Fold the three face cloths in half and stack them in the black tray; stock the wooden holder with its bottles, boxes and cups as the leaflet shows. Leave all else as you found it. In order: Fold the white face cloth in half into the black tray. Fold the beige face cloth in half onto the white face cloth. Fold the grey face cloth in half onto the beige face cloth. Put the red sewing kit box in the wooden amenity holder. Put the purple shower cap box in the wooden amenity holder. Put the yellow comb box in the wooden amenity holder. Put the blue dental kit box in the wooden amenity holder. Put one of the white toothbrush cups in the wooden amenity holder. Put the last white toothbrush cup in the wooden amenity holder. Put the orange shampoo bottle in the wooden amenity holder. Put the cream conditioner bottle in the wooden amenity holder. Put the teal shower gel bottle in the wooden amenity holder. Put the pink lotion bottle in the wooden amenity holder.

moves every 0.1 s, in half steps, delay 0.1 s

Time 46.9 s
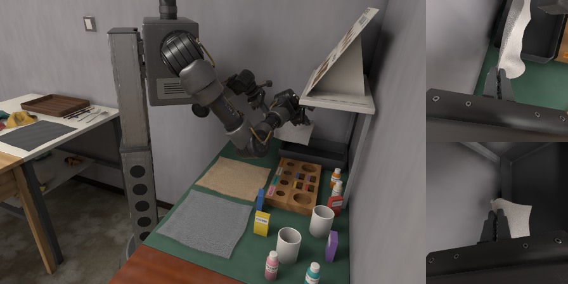C528 R616629547567563538486562423004e537614464 L573625566561578513473537411004e492625598

R543500494512498494500 L539494496507498497500
R543502494510496497500 L541496494506498502500
R546502493507496500500 L543498494504498508500
R547504492507496505500 L546500491503498510500
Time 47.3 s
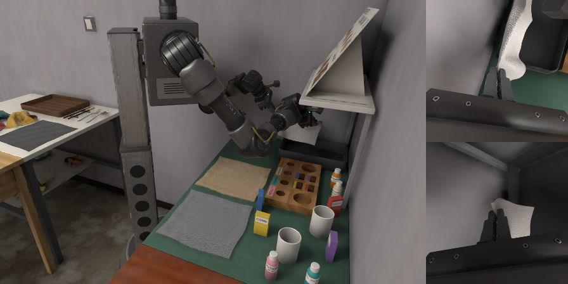C528 R625629546568558545489568427004e539613464 L583624565560578518474540412004e501620598

R549506490507496505500 L547500492503498510500
R550508488507496505500e528474505 L550500491504498508500
R550508488507498505500 L550500491503498510500
R550508488505498506500 L550500488505498511500
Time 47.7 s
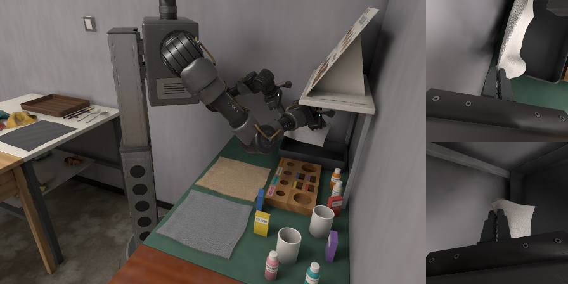C528 R636631544564559549489571430004e544608466 L593624563554581521472541413004e510615593

R546510491505496506500 L547500489505498511500
R543508491505496503500 L544498489504498508500
R539510493505496503500 L539500490504498508500
R533510494505496503500 L533500491503498510500
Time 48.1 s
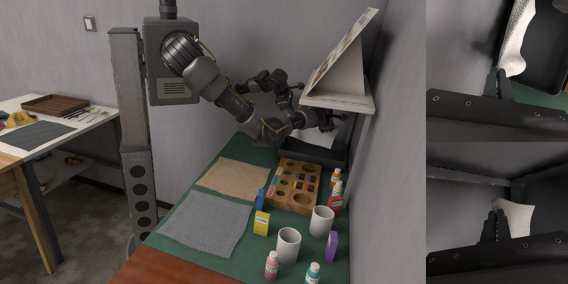C528 R644633542561559552488572432004e550602468 L601625561549584524471541413004e518607589

R528508495507498505500 L526500494505498511500
R521508495507498505500 L518498495505498511500
R513508499505498503500 L510500497504498508500
R506508499500498503500 L502508497503498507500
